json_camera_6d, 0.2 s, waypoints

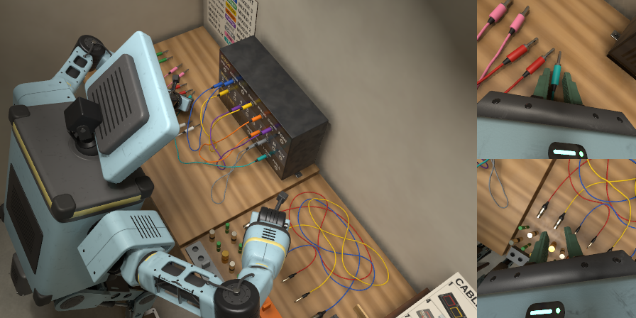R 92 207 1469, 3 19 98, 97 22 -7, 30. L -208 -244 1926, 30 -17 94, 88 42 -20, 24. Base. Camera 1519, 5 -54 -84
{"right": {"position": [0.092, 0.207, 1.469], "rotation": [0.232, -0.956, 0.179, 0.972, 0.223, -0.069], "gripper": 0.030}, "left": {"position": [-0.208, -0.244, 1.926], "rotation": [0.363, -0.889, -0.278, 0.883, 0.424, -0.203], "gripper": 0.024}, "base": [0.000, 0.000, 0.000]}

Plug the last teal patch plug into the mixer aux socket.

{"right": {"position": [0.092, 0.207, 1.469], "rotation": [0.232, -0.956, 0.180, 0.972, 0.223, -0.069], "gripper": 0.030}, "left": {"position": [-0.208, -0.240, 1.931], "rotation": [0.364, -0.890, -0.276, 0.883, 0.424, -0.203], "gripper": 0.024}, "base": [0.000, 0.000, 0.000]}
